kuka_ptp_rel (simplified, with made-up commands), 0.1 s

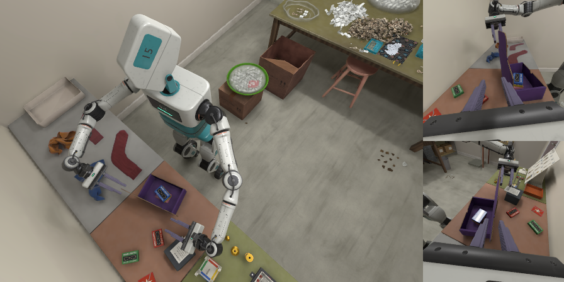R joints 82 23 -75 57 -58 77 -70, 572 -9 238, -12 73 -67, 99 16 1, 30. L joints 65 48 -70 37 -31 89 -103, 574 302 178, 15 -93 -34, -99 -16 0, 45. Torso joints 377. Base. Camera 473 574 1280, -32 -29 -90, -55 83 -7

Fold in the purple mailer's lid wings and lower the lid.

R: PTP_REL {A1 -0.90, A2 -1.09, A3 -0.35, A4 0.21, A5 -0.63, A6 -1.55, A7 0.32}
L: PTP_REL {A1 -0.02, A2 0.11, A3 0.01, A4 0.24, A5 0.01, A6 -0.11, A7 0.06}
